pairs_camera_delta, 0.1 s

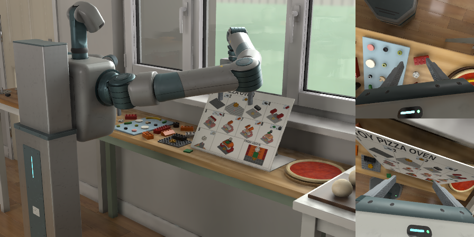R 235 -77 1981, 0 96 26, 81 16 -57, 128. L -338 -30 2468, 1 97 26, -92 -9 38, 78. Base. Camera 692, 0 -96 -26

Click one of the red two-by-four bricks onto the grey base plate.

R: position x=+0 y=+0 z=+0 | L: position x=-23 y=+9 z=+20 rotation rx=+0.4 ry=-1.3 rz=-0.4 | base forward=+0 left=+0 turn_left=+0.0
